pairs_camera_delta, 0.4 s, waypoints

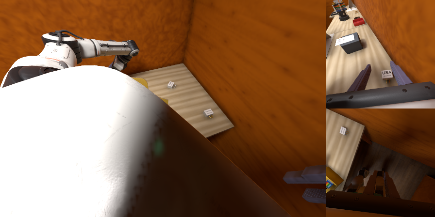R 279 156 218, 0 57 82, 57 67 -47, 24. L -367 -217 701, -79 40 47, -7 -81 58, 67. Base. Head 50 55. Camera 1346, 0 -57 -82

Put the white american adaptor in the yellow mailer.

R: position x=+1 y=+0 z=+0 rotation rx=+0.3 ry=-0.4 rz=+0.4 | L: position x=+23 y=-5 z=+25 rotation rx=+0.2 ry=+0.0 rz=-0.5 | base forward=-1 left=+0 turn_left=+0.0 | head pan=-0.2 tilt=+0.0
